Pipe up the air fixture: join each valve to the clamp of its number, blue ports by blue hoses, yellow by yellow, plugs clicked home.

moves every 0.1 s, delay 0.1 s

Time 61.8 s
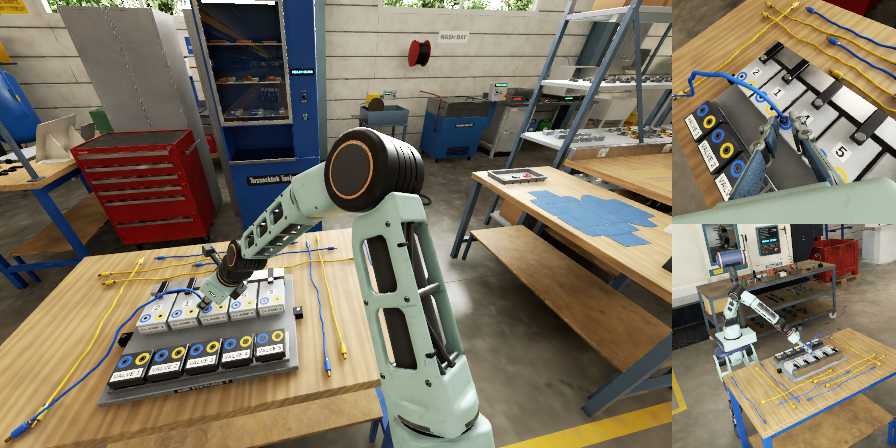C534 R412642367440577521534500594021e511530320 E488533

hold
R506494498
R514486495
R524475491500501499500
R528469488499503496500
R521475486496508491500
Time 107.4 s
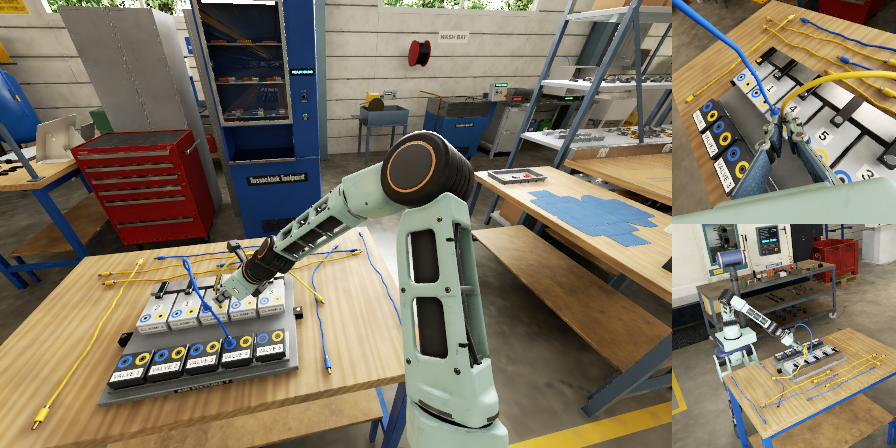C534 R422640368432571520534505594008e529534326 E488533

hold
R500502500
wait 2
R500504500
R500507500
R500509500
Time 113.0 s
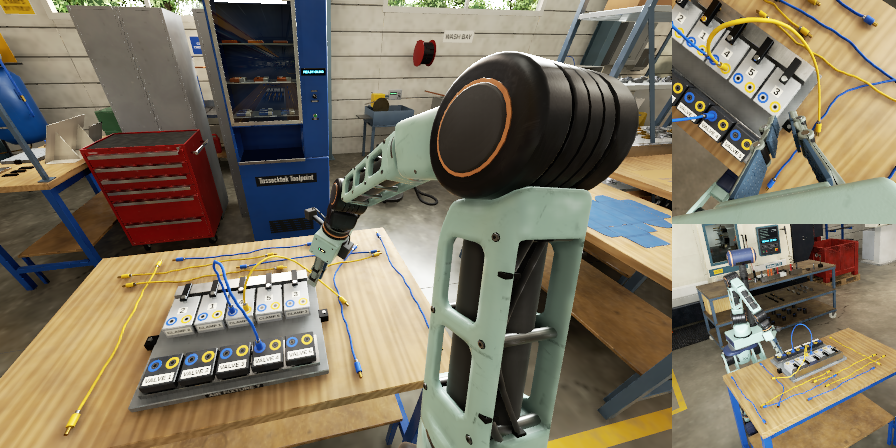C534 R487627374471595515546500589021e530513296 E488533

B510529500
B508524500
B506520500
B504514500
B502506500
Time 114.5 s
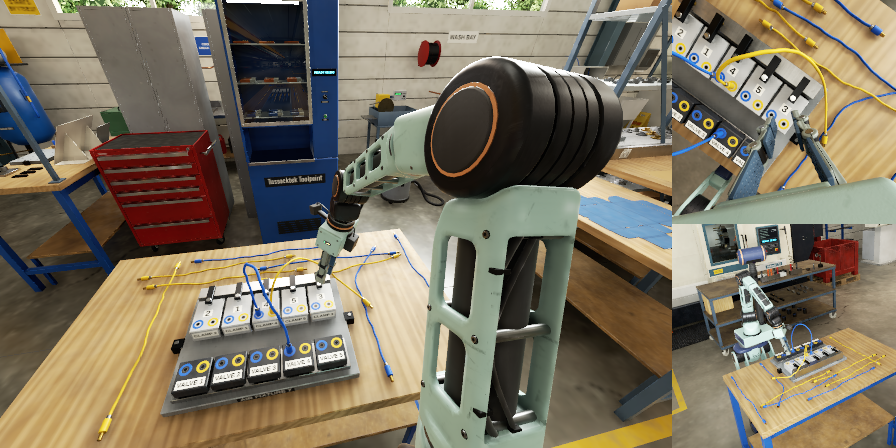C534 R496626378485598508550501586041e530514300 E488533

R533520518486509478500
R533526518486510477500
R531527516485509477500
R526525512484508478500
R522524509484508479500
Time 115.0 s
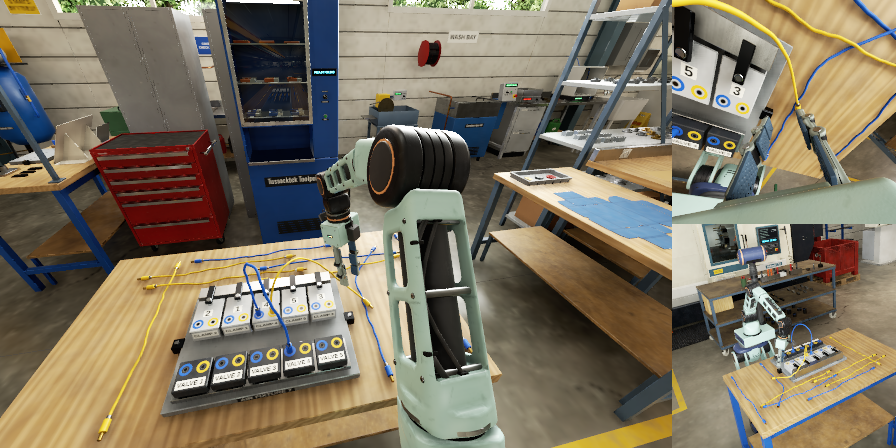C534 R513638386523595479564501577044e520534326 E488533

R518526507485506481500
R514528505487505484500
R509525503491503489500
R505517501496501495500
R502508499
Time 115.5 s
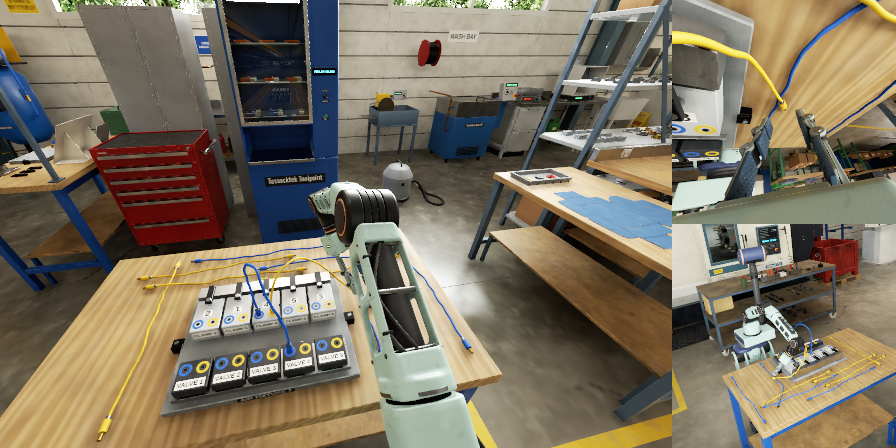C534 R520650389542580458570501571044e512557340 E488533

R500503500
R500501501
R500501500500500500500
hold
hold
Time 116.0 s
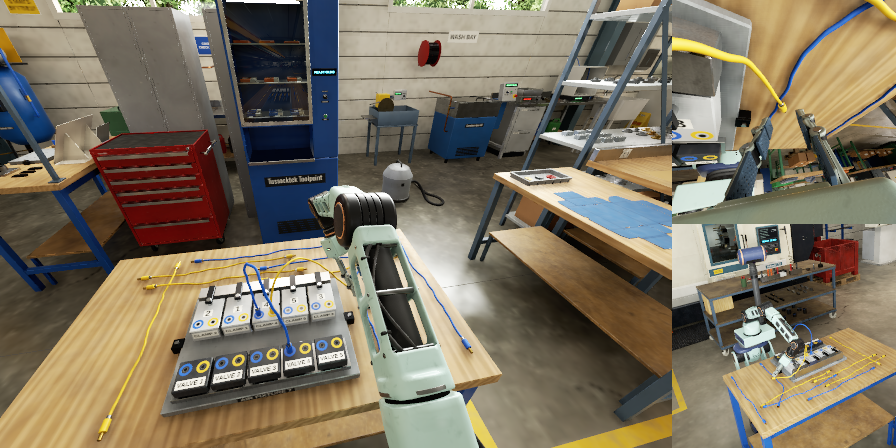C534 R520651389542580458571500571044e512559341 E488533

hold
R500506500500500500493
R500513499500500500482
R500518499
R501518499
R501514499
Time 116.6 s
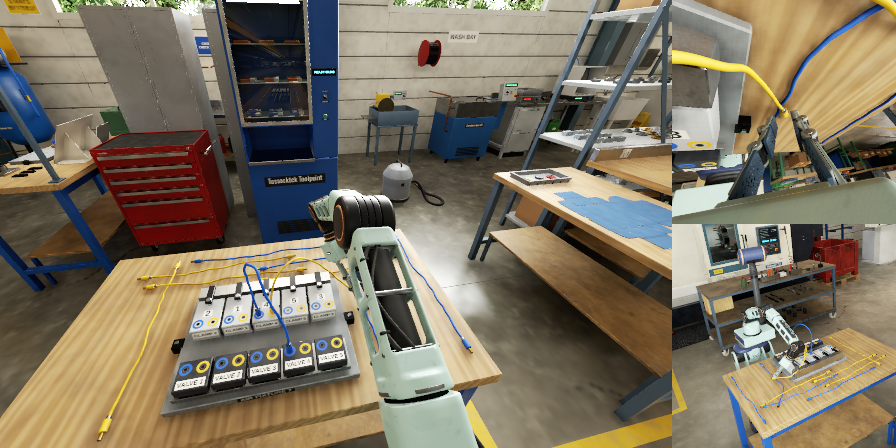C534 R520657389542580458571500571026e511563343 E488533

R500509500501500500486
R500505500
R501502499500500500500
R503500497
R504501496500500500488
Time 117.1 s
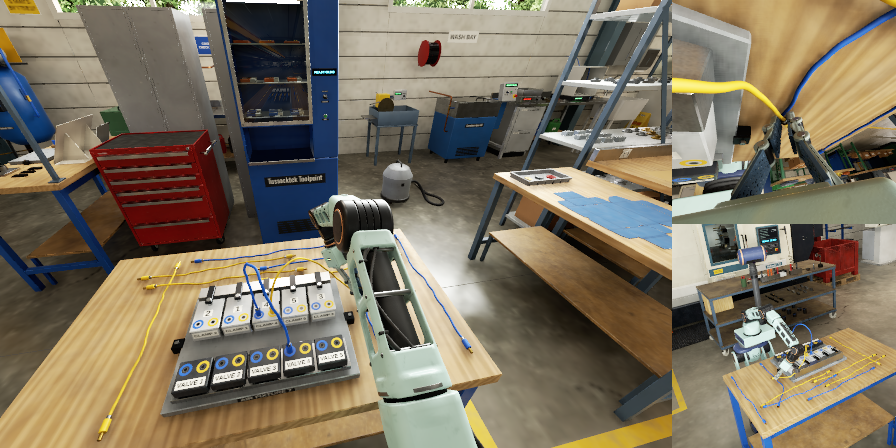C534 R520660388542580458571500571012e511563343 E488533

R503501497
hold
hold
hold
hold
R500492500
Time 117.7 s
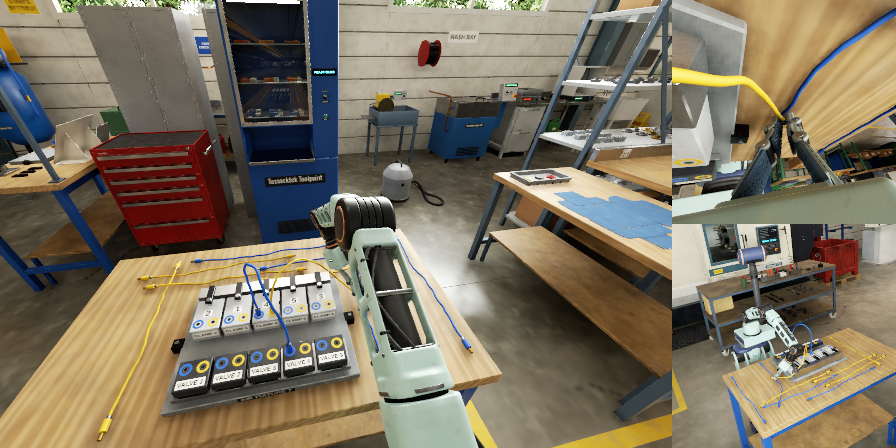C534 R521661387542580458571500571009e512562342 E488533

R499483499501499501500
R496474495505493506500
R492471490508487511500
R489471485511483515500
R488477484510482517500
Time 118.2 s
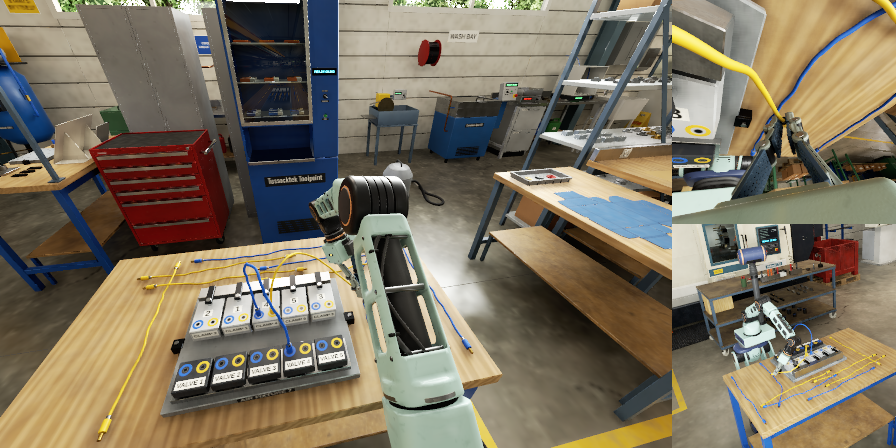C534 R519649384538588472560500580009e517539330 E488533

R489482484509481518500
R489484483508481518500
R488485482506481519500
R486485481505480520500
R483484478503480520500
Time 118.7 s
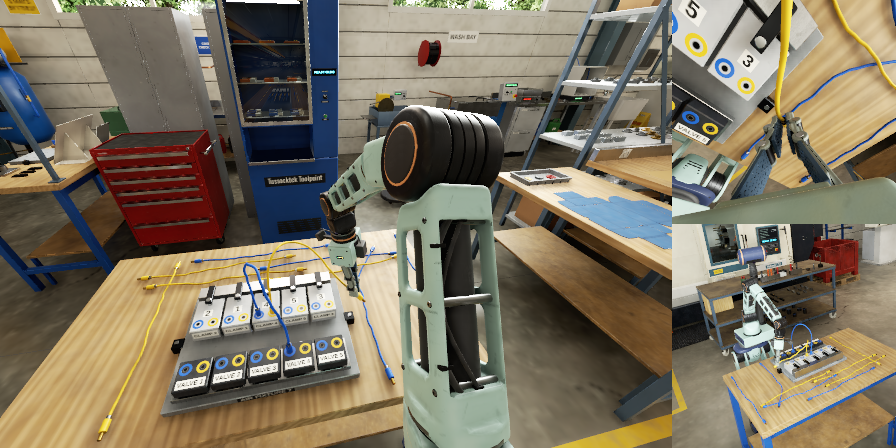C534 R512640375510599497527500596009e530519307 E488533

R478482474502480520500
R473482468501480520500
R469483463499480520500
R470486463497480521500
R473490465495481522500
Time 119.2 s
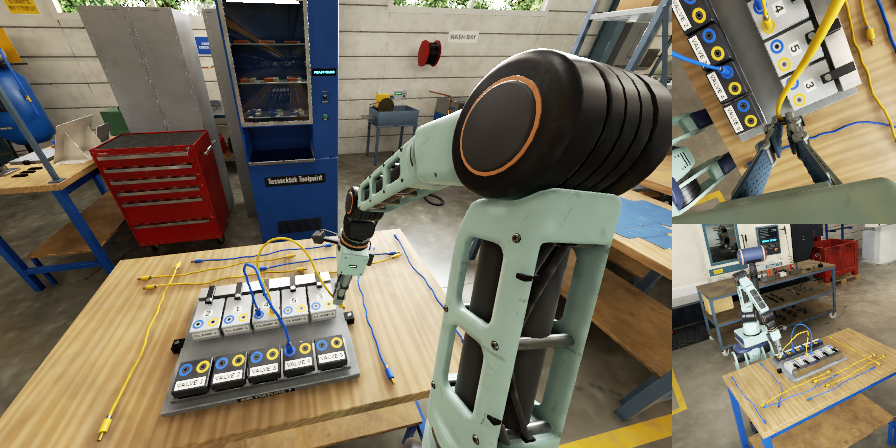C534 R500631360478598500494499600009e537512293 E488533

R476495467493482522500
R476500469492483522500e532514519
R478508474493485518500
R481514480494489514500
R487514488496494508500
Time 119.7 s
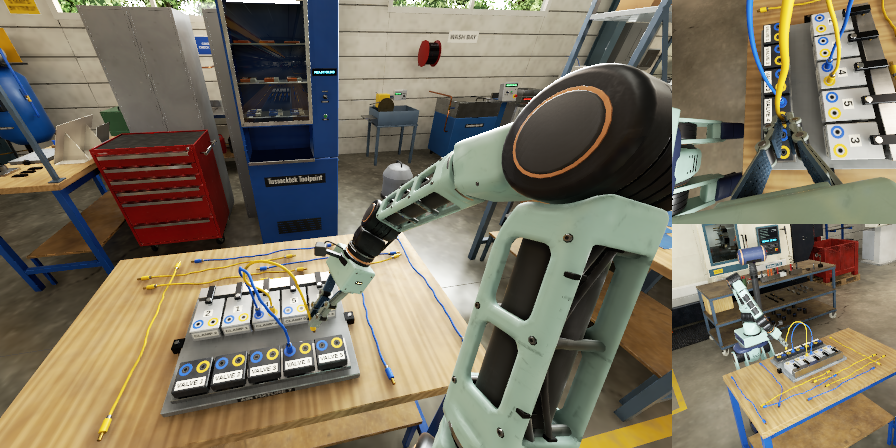C534 R486631342445580476460500592009e552518300 E488533

R494511496
R499506499
R500503500
hold
hold
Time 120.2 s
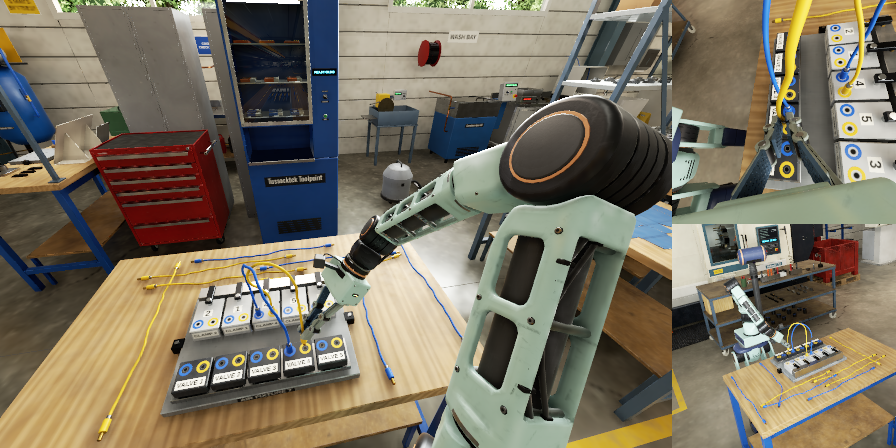C534 R483635340443577473457500590009e554521303 E488533

hold
R500506500
R500512500
R500511500
R500506500
